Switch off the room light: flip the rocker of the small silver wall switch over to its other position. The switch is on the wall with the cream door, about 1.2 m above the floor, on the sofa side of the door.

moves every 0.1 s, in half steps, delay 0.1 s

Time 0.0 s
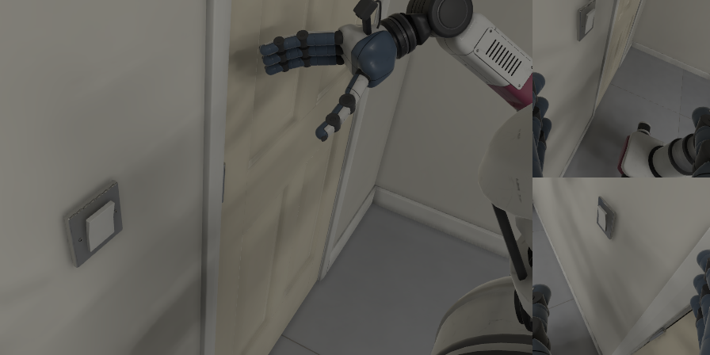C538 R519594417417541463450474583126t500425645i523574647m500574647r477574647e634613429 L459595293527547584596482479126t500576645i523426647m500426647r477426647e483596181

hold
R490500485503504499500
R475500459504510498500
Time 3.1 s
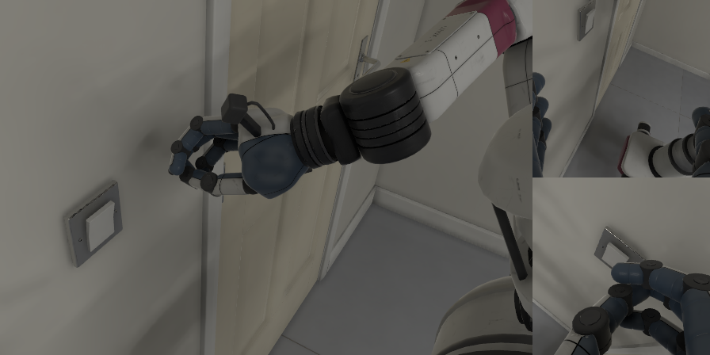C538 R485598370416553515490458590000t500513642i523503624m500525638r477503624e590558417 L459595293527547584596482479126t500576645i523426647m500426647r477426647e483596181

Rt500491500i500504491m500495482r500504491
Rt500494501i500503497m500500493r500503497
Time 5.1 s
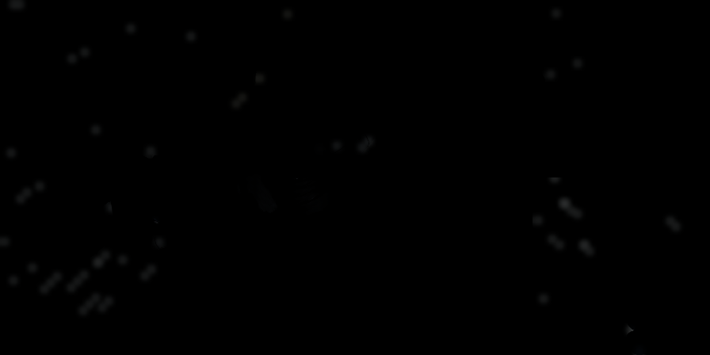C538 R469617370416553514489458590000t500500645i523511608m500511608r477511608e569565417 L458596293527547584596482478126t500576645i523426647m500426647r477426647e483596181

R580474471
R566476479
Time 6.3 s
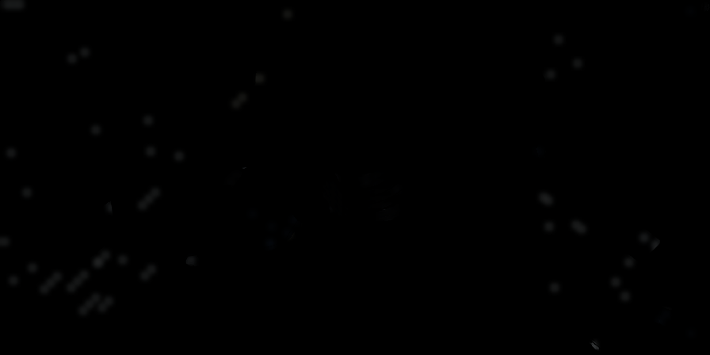C538 R485612364417553514489458590038t500474653i523530638m500530638r477529638e581560417 L458596293527547584596482479126t500576645i523426647m500426647r477426647e483596181

Rt500469492i500519500r500519500
Rt500484494i500509498m500508498r500509498
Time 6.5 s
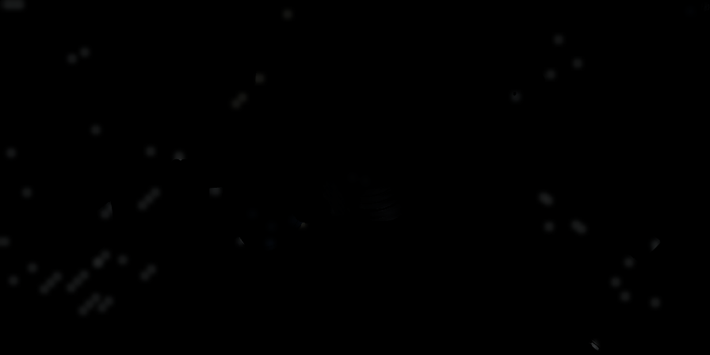C538 R485612364417553514489458590114t500435649i523567648m500568648r477568648e581560417 L459595293527547584596482479126t500576645i523426647m500426647r477426647e483596181

Ri500506499r500505499
hold
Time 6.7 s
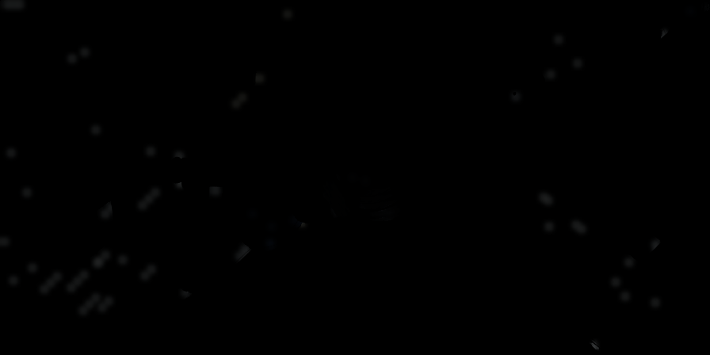C538 R485612364417553514489458590126t500426646i523572647m500571647r477572647e581560417 L459596293527547584596482479126t500576645i523426647m500426647r477426647e483596181

Ri500501500m500502500
hold
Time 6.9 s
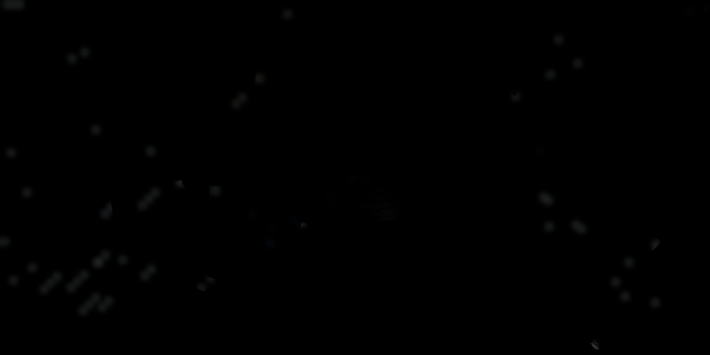C538 R485612364417553514489458590126t500425645i523574646m500573646r477574646e581560417 L459595293527547584596482479126t500576645i523426647m500426647r477426647e483596181

hold
hold
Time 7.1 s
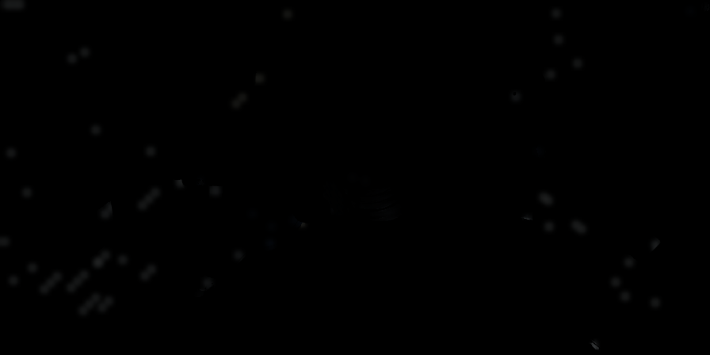C538 R485612364417553514489458590126t500424645i523574646m500574646r477574646e581560417 L459596293527547584596482479126t500576645i523426647m500426647r477426647e483596181

hold
hold
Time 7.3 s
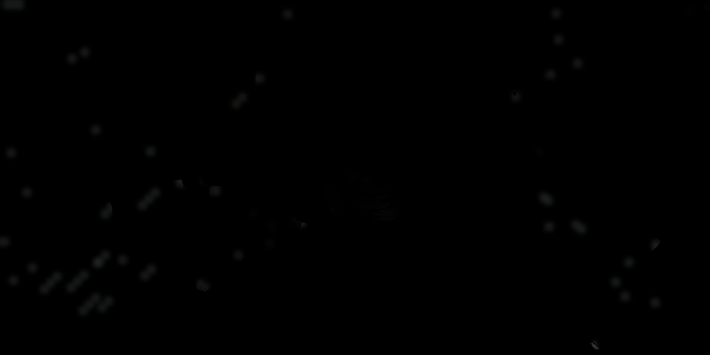C538 R485612364417553514489458590126t500424645i523574646m500574647r477574646e581560417 L459595293527547584596482479126t500576645i523426647m500426647r477426647e483596181

hold
hold
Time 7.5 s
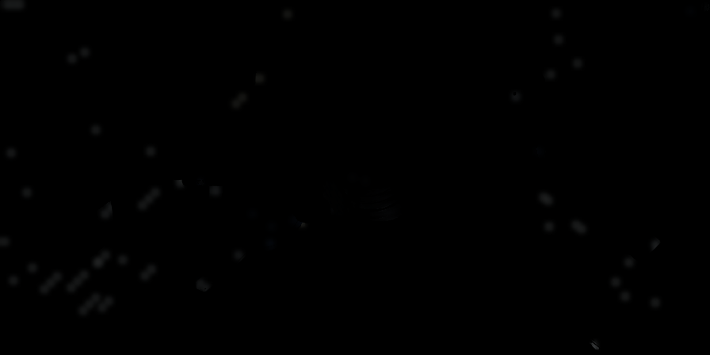C538 R485612364417553514489458590126t500424645i523574646m500574647r477574646e581560417 L459595293527547584596482479126t500576645i523426647m500426647r477426647e483596181

done
